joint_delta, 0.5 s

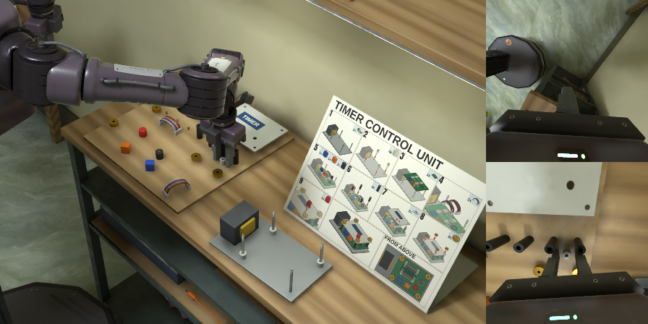R joints 75 52 -101 83 -66 -6 122, 492 -317 25, 0 0 -100, -4 -100 0, 30. L joints 111 49 -128 108 -64 6 -108, 454 251 137, 0 -1 -100, 96 29 0, 0. Torso joints 759. Base. Camera -636 -1239 1307, 59 45 -66, 61 -80 0

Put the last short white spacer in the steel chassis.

R498500499500503498499470 L500500500500500500500501 B500500500
